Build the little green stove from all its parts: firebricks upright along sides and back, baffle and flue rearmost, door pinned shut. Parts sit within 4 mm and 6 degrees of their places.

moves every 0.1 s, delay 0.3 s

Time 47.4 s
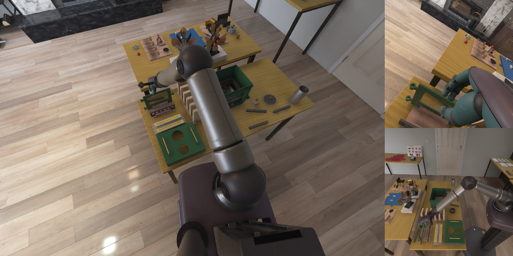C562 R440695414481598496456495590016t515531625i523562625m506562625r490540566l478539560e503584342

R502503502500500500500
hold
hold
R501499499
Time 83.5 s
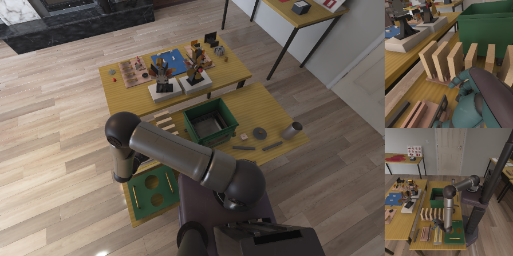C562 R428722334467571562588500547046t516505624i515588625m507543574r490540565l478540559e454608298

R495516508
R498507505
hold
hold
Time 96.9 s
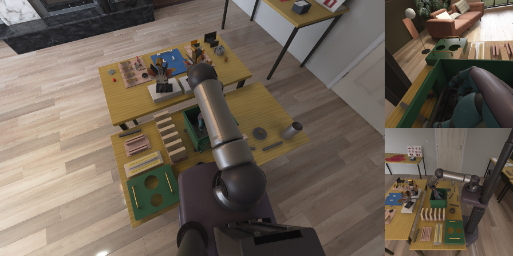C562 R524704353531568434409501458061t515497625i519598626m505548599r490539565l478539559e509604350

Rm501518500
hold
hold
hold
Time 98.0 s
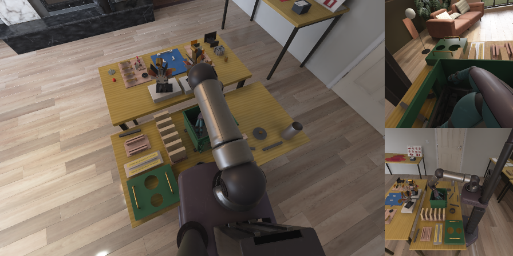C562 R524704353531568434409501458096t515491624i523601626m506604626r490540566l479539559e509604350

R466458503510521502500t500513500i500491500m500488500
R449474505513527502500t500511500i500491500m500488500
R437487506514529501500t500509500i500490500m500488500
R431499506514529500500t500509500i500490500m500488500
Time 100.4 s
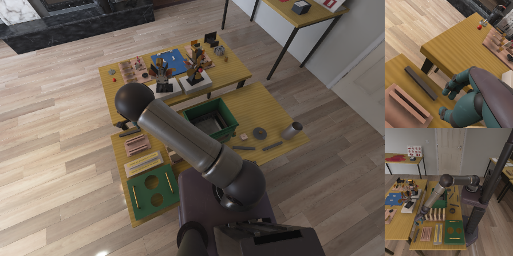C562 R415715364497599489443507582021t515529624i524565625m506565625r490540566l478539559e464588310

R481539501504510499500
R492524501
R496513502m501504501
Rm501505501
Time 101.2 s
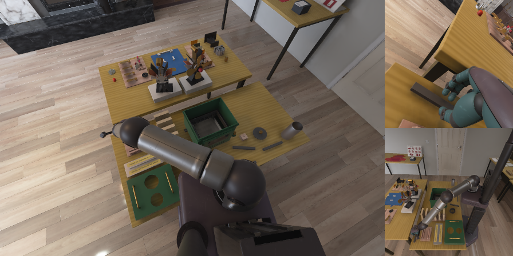C562 R397736365500600500467501594019t515529624i524565625m506561624r490540566l478539559e457618305

Rm501509502
R500500503m501508501
R500505505m501508501
R499511507
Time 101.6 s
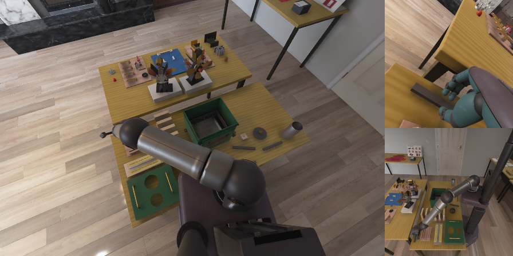C562 R397736365500600500467500594020t515529624i524565625m506563625r490540566l478539559e456619305

R500517507m501509501
R500518507499498500500
R501512505499498500500
hold
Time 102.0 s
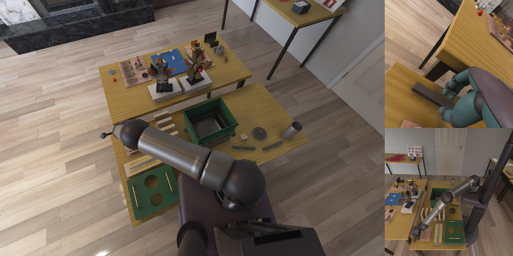C562 R397738366500600500467500594020t515529624i524565625m506564625r490540566l478539559e456620305

hold
Rm500503500
Rm500502500
Rm500501500
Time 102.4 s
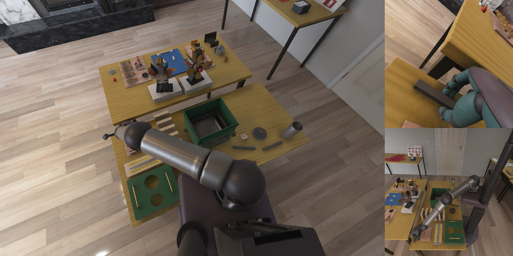C562 R397743366500600500466500594023t515529624i524565625m507569626r490540566l478539559e457625305

Rt500503501i500495500m500497500
Rm500495500
Rt500504500i500494500m500495500
Rt500506500i500494500m500495500
Rt500501500i500494500m500495500
Ri500499500m500495500
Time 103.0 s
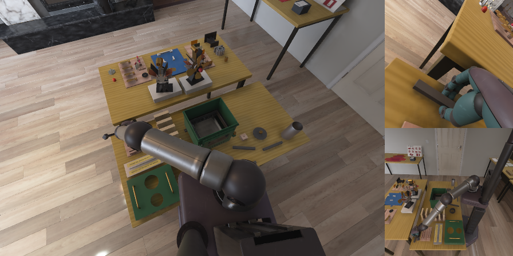C562 R397743366500600500466500594016t515531625i524561626m507563625r490540566l478539559e458626305

Rt500507498i499496498m500498499
Rt501516496i499493498m499497498r500500498l501500499
Rt502523492i498490496m499494496r500500497l501500497
Rt502524492i498488496m499492496
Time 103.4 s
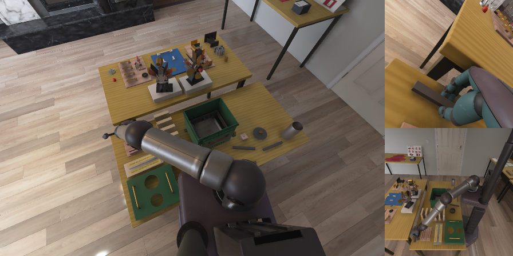C562 R397742366500600500465500594013t515530625i524558626m507558626r490540566l478539559e458626306

R501497500m499491495r500500497l501500497
R501489500500501500500r500500497
R503478500499504500500l500500498
R508460500497513499500m500491496r500500497l500500498
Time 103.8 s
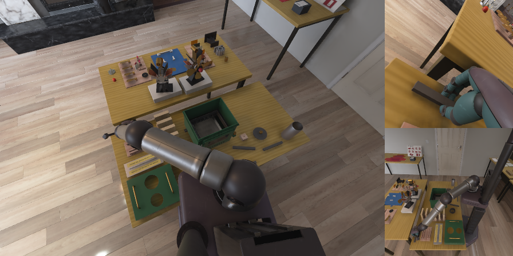C562 R397742366500600500465500594010t515533625i524558626m506559625r490540563l479539557e458626306

R516446501494522499500
R528437501492530499500i497488495r500501497l500501498
R541437499490535499500
R552440497490537500500
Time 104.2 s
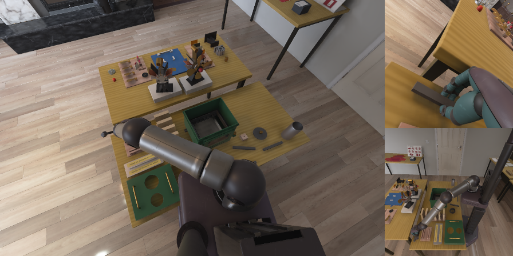C562 R398736366501600498472502596010t515533625i525557626m506558625r490540560l479539554e458621306

R560444496490537500500t504523492r499501499l500501499
R565450496490536501500
R569455496491534502500
R571459495492533503500r500501499l500501499e531445512
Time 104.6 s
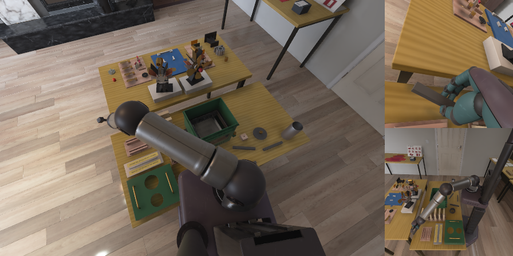C562 R412716366498599488512513598010t515533625i524557626m506559625r490541557l479541552e461596308

R573461495492531503500e534447511
R574464495493529503500e536451510
R576467495494527503500e537454508
R577470495495526504500e538458506
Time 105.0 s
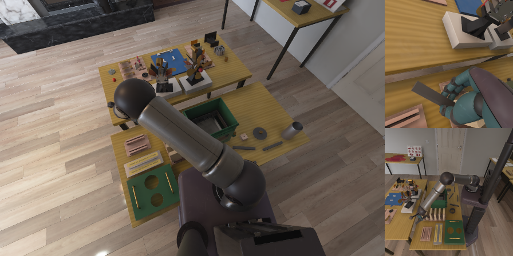C562 R430705365490598482542521588010t515533625i524558626m506559625r490542556l478542551e467582310

R578472494495524504500e540460506
R578475494495522504500e541464505
R578477494496520504500e542467505
R579480494497518503500
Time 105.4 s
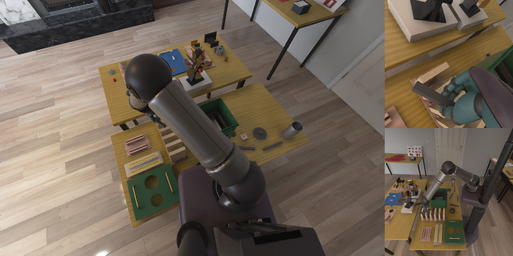C562 R453695364481596480564528571010t515533625i524558626m506559625r490542556l478542551e478567313

R579482494497517503500
R579486494498515503500
R579491494498513503500
R576499494499510502500
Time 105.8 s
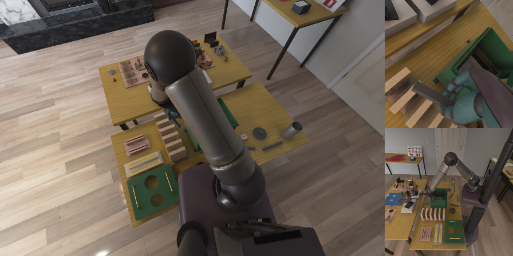C562 R479688363471594481578534553010t515533625i524558626m506559625r490542556l478542551e494554314

R570509494499508501500
R553526496
R533543497
R516557498
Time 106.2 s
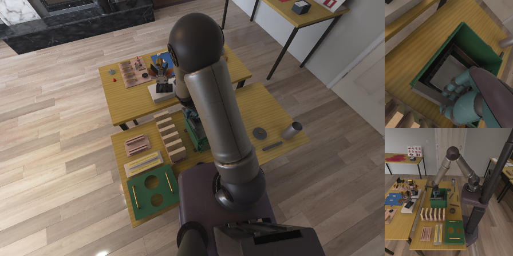C562 R499686362467593483582537543010t515533625i524558626m506559625r490542556l478542551e503550316

R507563499
R503557499
R502545499
R502527498
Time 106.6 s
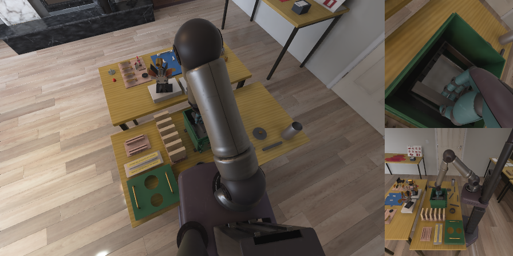C562 R510700362466593484584538540010t515533625i524558626m506559625r490542556l478542551e504556324

R501513499
hold
hold
hold
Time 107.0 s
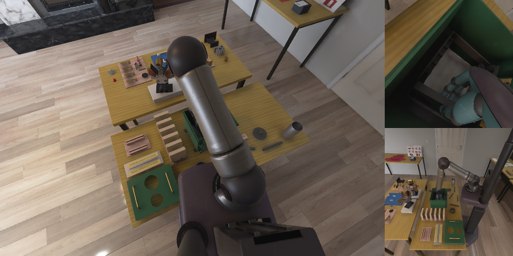C562 R510714361466593484584537540010t515533625i524558626m506559625r490542556l478542551e497571332

hold
R501500499499502501500
R501501499498503501500
R502502499497504501500
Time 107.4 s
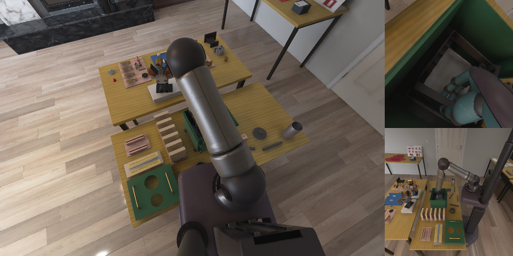C562 R510714361466593484584537540010t515533625i524557626m507559625r490542556l478542551e497571332

R502503499497504501500e511502507
R502506499498504500500
R501509498
R501510499t505523492m499489495r500501500
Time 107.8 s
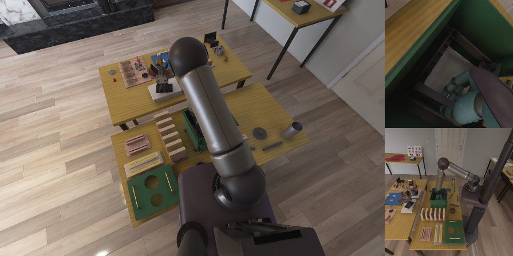C562 R510715362465592483585539537010t515533625i524557626m507559626r490542556l478542551e498572333

R501510500
hold
R501503500
hold
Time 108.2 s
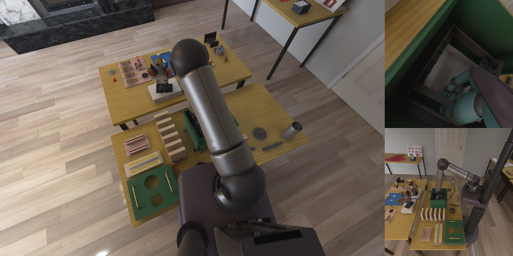C562 R510718361465592483586539534010t515533625i524557626m506559625r490542556l478542551e499574335

hold
Rt504518494i498490497m499492496
Rt501506499i499497499m500497499
Rt500499500i500501500m500501500
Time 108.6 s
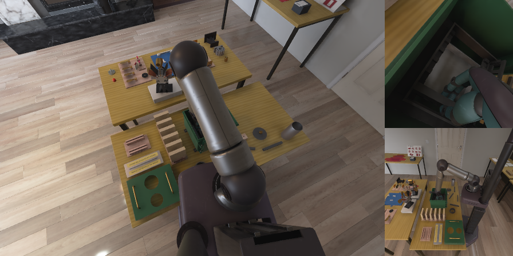C562 R510719361465592483586539534010t515533625i524557626m506559625r490543556l478542551e498576336

R501497499t500497500i500503500m500503500
R501492499t500495500i500505500m500505500
R502485499t500496499i500506499m500505499r500499502l501498502
R504473500t500498499i500504499m500502500r500498506l500499503
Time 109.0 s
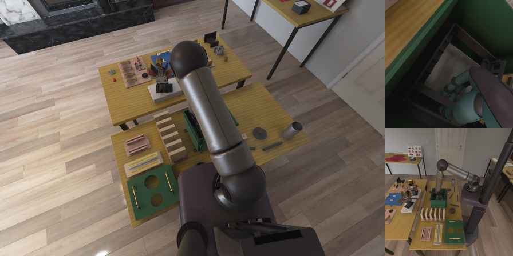C562 R510719361465592483586539534013t515532625i524559626m506561626r490543556l478542551e498576336

R506462501t500500499i500501499r500499504l500499504e521466487
R506447501r500499503l500499503e527454479
R505438500t500501500r500500502l501497504e529448471
R503436500500495500500l501498503
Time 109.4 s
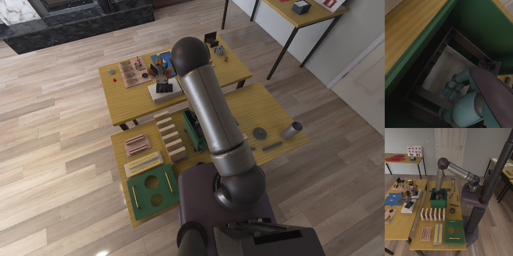C562 R511712362465592483586539534022t515528624i524565625m506565625r490541561l478541554e501569333

R503443500500489499500r500500502l501500503
R506456501501478498500r500500502l500500501
R510468502502469497500r500500502l500500501
R517477501503462496500t500501500r500500502l500500501
